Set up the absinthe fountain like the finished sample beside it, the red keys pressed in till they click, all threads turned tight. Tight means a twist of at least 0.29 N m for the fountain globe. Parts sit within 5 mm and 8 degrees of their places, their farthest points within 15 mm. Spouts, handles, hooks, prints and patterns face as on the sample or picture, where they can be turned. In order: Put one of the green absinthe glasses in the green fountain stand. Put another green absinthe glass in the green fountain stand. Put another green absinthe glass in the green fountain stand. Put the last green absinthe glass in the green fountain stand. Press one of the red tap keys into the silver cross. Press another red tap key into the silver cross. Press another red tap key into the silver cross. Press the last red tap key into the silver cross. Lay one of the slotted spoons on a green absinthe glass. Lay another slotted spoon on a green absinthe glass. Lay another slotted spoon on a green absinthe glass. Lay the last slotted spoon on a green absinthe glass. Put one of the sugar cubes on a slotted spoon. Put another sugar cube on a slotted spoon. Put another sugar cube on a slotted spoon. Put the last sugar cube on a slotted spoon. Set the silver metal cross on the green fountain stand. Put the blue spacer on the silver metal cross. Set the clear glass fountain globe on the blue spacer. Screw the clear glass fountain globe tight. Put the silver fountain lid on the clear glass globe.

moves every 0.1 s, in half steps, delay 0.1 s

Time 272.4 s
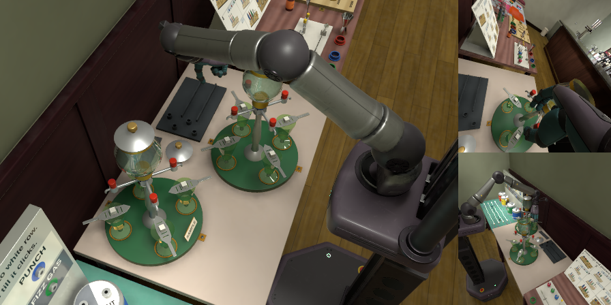C554 R492741490501600500576499565039t515521624i524575625m506576625r490540566l479539560e533653417

R445638499499448503500m500501500
R447638498501448502500
R447638498501448502500
R447638498501448502500
R447638498501450502500
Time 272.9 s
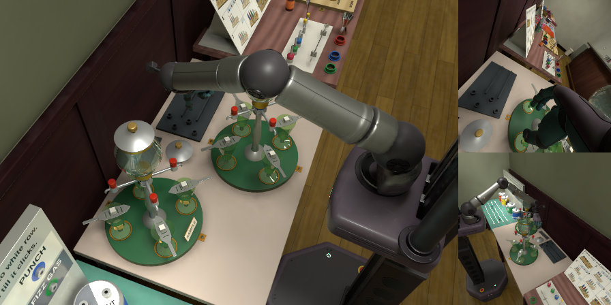C554 R481769490501600500549500587045t515517624i524577625m506577625r490540566l479539560e525666417

R448638499501448502500
R448638499501448502500
R451638500500448500500
R454636498498452501500
R461624498499456503500
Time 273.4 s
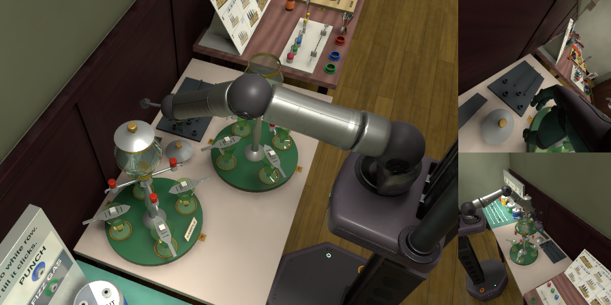C554 R470796490501600500516500599045t515517624i524577625m506577625r490540566l479539560e519685419

R469606500499464503500
R482572502501476502500
hold
hold
hold
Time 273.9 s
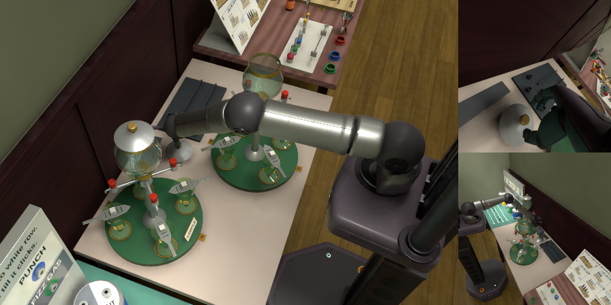C554 R464815490500600500494500600045t515517624i524577625m506577625r490540566l479539560e518702422

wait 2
R502498499
R502500499t500506500i500494500m500495500
R503512501t500512500i500488500m500489500
R501526502t500512500i500488500m500488500
R502538503t500511500i500488500m500488500e505540516
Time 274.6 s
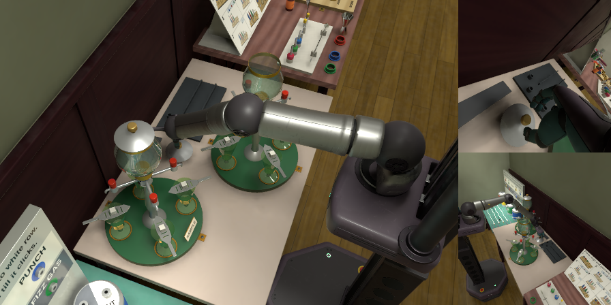C554 R464816489500600500493500600034t515522624i524571625m506572625r490540566l479539560e518703422

R501542502t500510500i500494500m500489500
R503532501t500503500i500494500m500495500
Rt500499500i500499500m500500499
Rt501507497i499497499m500497498r500500499l500500499
Rt501511497i499496498m500495498r500500497l500500497
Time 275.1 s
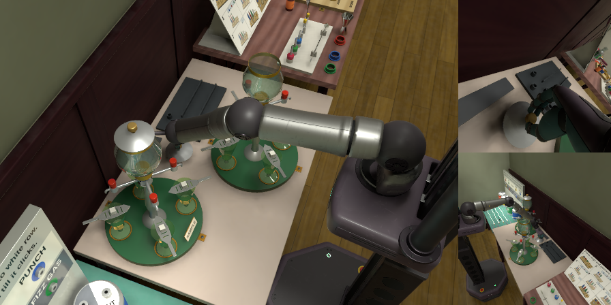C554 R463822490500600500493500600017t515529625i524561626m506562626r490540566l479539560e519709424

Rt501512496i499495498m500494498l501500497
Rt501513496r500500497
Rt501514496i499494498m500493497r500500497l501501498
Rt501514496l500500498
Rt501515496i499493498m499492497r500500497l500500498
Rr500500497l500500498
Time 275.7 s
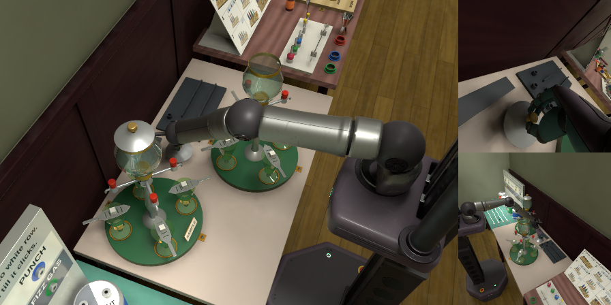C554 R463823490500600500493500600015t515531624i524560625m507562625r490540561l479540555e519709424

R504496500
R504472500r500501497l500501498
R506442501t502513496i498495498m500493498l500501498
R507402500t501511497i499496499m500494498
R514374501t501512497i499495499m500493498r499501499l500501499
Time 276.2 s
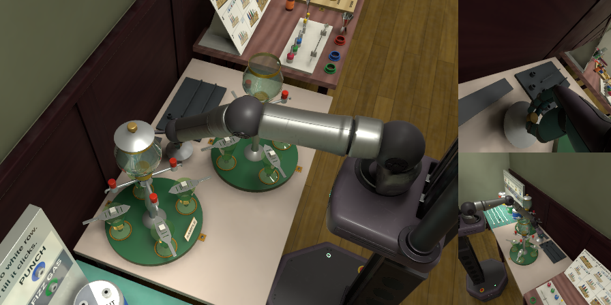C554 R464819490500600500493500600015t515531624i524560625m506562625r490541557l478541552e518706423

R523358500500498500500t501511497l500501499
R531350500t501513496i499494498m500492497r500502499
R537350499t501514496i498493498
R541350498500498500500t501515495m500491496
R544354499500496500500e550368493
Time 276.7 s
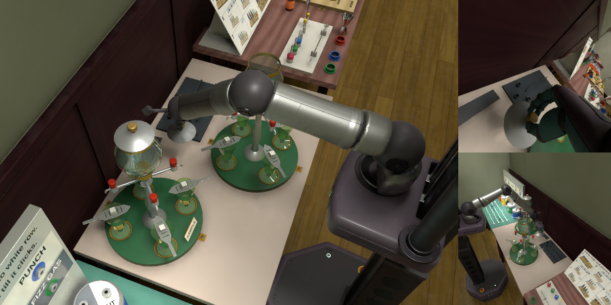C554 R468791490500600501492499600015t516531624i524560626m506562626r490543556l478542551e520681419

R548354501
R550356502r499500500
R554356500499496498500
R556356499
R557356500500496500500
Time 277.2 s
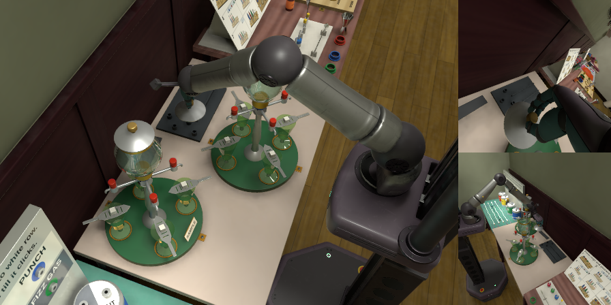C554 R477763490500600501490499599015t516531624i524560626m506562626r490543556l478542551e531656417

R558356502500496500500
R559358504500496500500t500514496
R559358504500494500500
R561360504499494498500
R564360505499494498500
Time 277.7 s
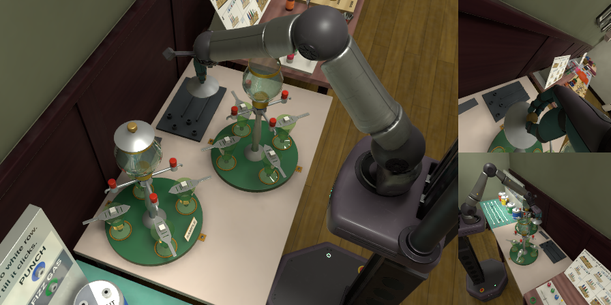C554 R487738490500600501487499599015t515531624i524560626m506562626r490543556l478542551e548636414

R567362506499494498500
R577368507498492501500
R586376506498490501500
R605396503500490500500
R621420498500490500500
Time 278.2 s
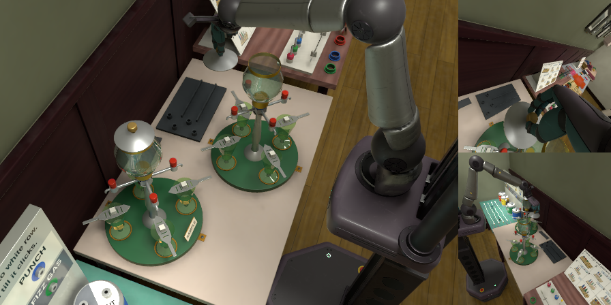C554 R500712491500600500483500598015t515531624i524560626m506562626r490543556l478542551e569623412

R636454492500492500500
R640484487500494500500
R623516486500494500500
R597536485
R562534490
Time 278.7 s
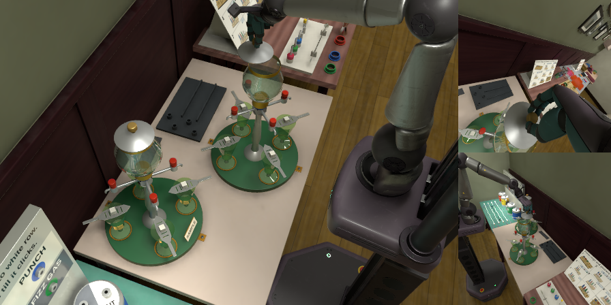C554 R527704489499600500477499597015t515531624i524560626m506562626r490543556l478542551e592616406

hold
hold
hold
hold
R500508500t499514496
R500516500503500501500
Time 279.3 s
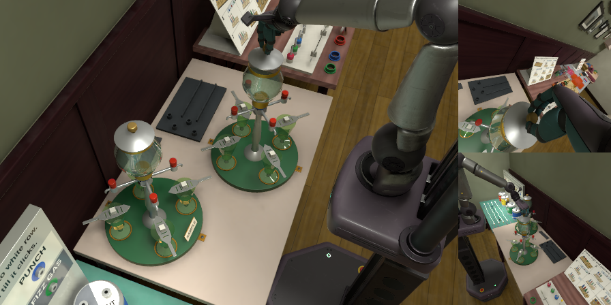C554 R532708488500600500476500597015t515531624i524560626m506562626r490543556l478542551e596616404

R500520500
R500520500
R503518501
R503516501
hold
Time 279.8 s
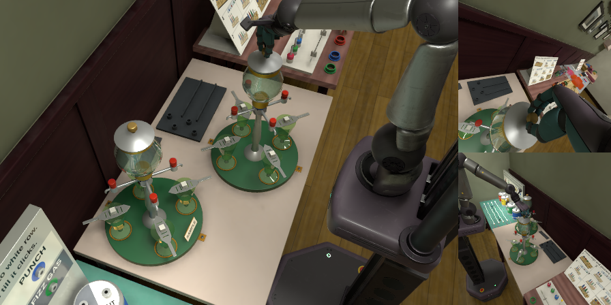C554 R532711488499600502476498597015t514531624i524559626m506562626r490543556l478542551e594616405

hold
R502500499
hold
hold
hold
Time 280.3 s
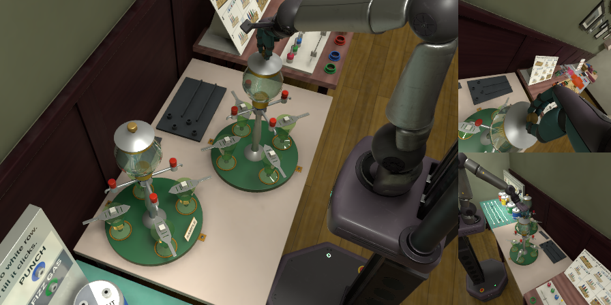C554 R532713489499600502476498597015t514531624i524559626m506562625r490543556l478542551e593616405

R503500501t500508498i499497499m500496498
Rt501500500i500500501m500499500
Rt500498500i500502500m500502500
Rt500496500i500504500m500504500
Rt500491500i501515500m500511500r500499502l500499501
Rt500489500i500515499m500512500r501497503l501497503
Rt500493500i500509499m501508500r500498506l501498505
Rr500499504
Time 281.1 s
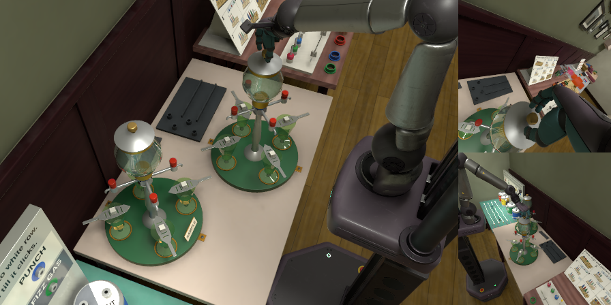C554 R532713489499600502476498597039t514520625i524574626m506574626r490541558l478539553e593616405

Rt501500500l500500502
Rr500500502l500500502
R502492499r500500502
R502480499r500500502
R502462499r500500502l501500502
R502442499r500500502
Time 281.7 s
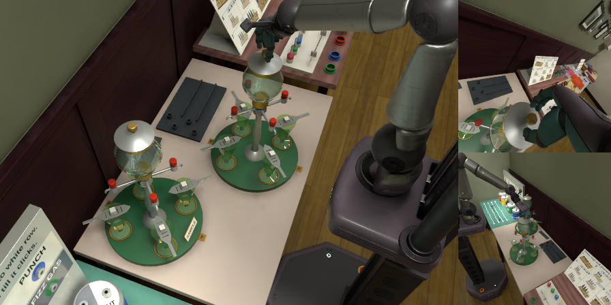C554 R532711489499600502476498597041t515519625i524575625m506575626r490540564l478539557e593616405

R504426500r500500502
R504412500l500500501
R503422498
R502446499m500499500
hold
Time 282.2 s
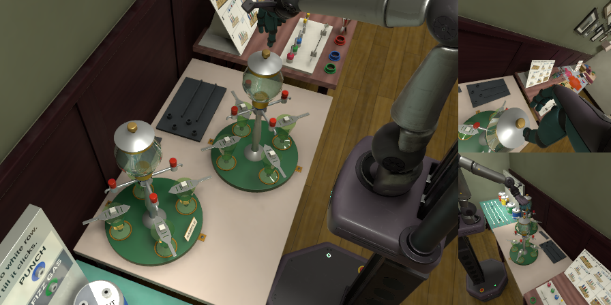C554 R532697488499600502476498597041t515519625i524575625m506575626r490540566l478539559e600616402

hold
hold
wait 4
R504500502
hold
hold
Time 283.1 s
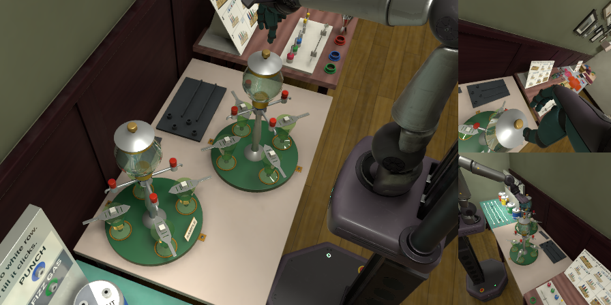C554 R532695489499600502476498597040t515519625i524575625m506574626r490540566l478539559e601616402

hold
hold
hold
hold
hold
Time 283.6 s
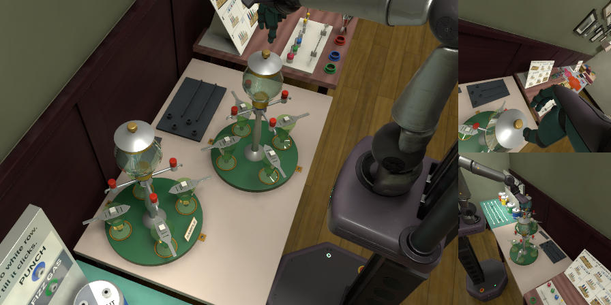C554 R532695489499600501476498597040t515519625i524575625m506574626r490540566l478539559e601616402

hold
hold
hold
hold
hold
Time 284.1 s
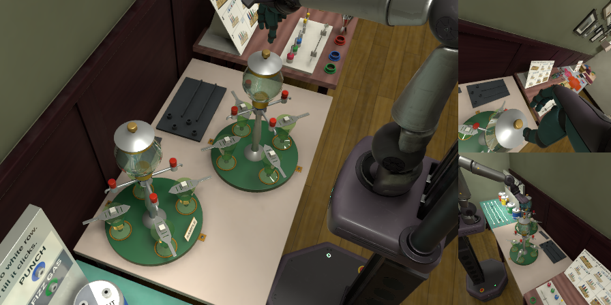C554 R532695489499600501476498597040t515519625i524575625m506574626r490540566l478539559e601616402

done
